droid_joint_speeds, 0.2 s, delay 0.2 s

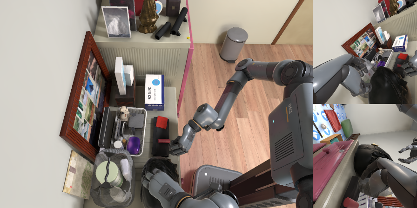R joints 22 45 -62 123 8 -28 -17, 486 46 1158, 72 22 -66, -10 97 21, 5, tips 17 31 123, 25 61 125, 6 44 74, -13 40 66. L joints 4 75 10 138 76 -65 26, 495 235 1360, 11 -17 -98, -89 42 -18, 30, tips 17 -24 123, 26 -70 125, 6 -70 125, -15 -70 121. Torso joints 922. Camera 494 361 2058, 10 -50 -86, -97 -22 2

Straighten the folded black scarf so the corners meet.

[0.01, -0.08, -0.02, -0.17, -0.01, 0.09, -0.03, 0.93, 0.000, 0.000, 0.000, 0.000, 0.000, 0.000, 0.000, 0.000, 0.000, 0.000, 0.000, 0.000, -0.01, 0.00, 0.01, -0.01, 0.00, 0.00, -0.01, 0.69, 0.000, 0.000, 0.000, 0.000, 0.000, 0.000, 0.000, 0.000, 0.000, 0.000, 0.000, 0.000, 0.000]
